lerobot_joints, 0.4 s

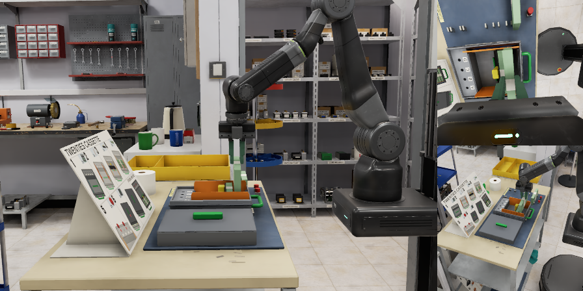R joints -9 28 97 -7 56 -76, 497 -16 171, 0 -11 -99, -100 1 0, 19. Torso joints 469. Base. Camera 550 1384 413, 0 -99 -14, -100 0 -1
{"j1.pos": -9.5, "j2.pos": 28.0, "j3.pos": 96.7, "j4.pos": -7.2, "j5.pos": 56.3, "j6.pos": -76.0, "grip.pos": 18, "t1.pos": 469.4, "forward.pos": 0.0, "left.pos": 0.0, "turn_left.pos": 0.0}

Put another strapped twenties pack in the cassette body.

{"j1.pos": -8.7, "j2.pos": 29.2, "j3.pos": 97.0, "j4.pos": -4.9, "j5.pos": 54.3, "j6.pos": -77.9, "grip.pos": 0, "t1.pos": 469.5, "forward.pos": 0.0, "left.pos": 0.0, "turn_left.pos": 0.0}
